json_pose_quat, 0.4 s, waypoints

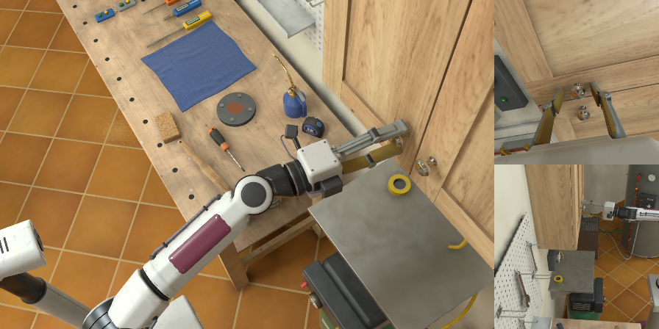R 653 8 1537, 98 -18 0, 0 0 100, 62. Camera 253 -321 2350, 16 47 -87, 85 -51 -11
{"arm": {"position": [0.653, 0.008, 1.537], "rotation": [0.542, 0.543, 0.454, 0.453], "gripper": 0.062}}

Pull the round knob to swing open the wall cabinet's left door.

{"arm": {"position": [0.652, 0.007, 1.538], "rotation": [0.543, 0.542, 0.454, 0.454], "gripper": 0.022}}
